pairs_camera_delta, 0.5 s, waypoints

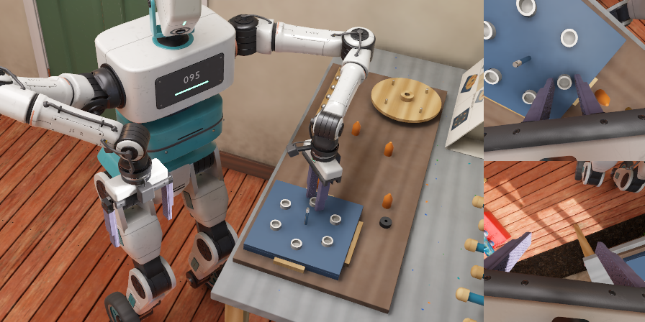R -229 150 1485, -4 73 68, 79 -40 47, 128. L 196 104 1738, -4 73 68, -37 -65 67, 40. Base. Camera 1312, 4 -73 -68

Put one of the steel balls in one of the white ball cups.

R: position x=+0 y=+0 z=+0 | L: position x=+3 y=-16 z=-10 | base forward=+0 left=+0 turn_left=+0.0
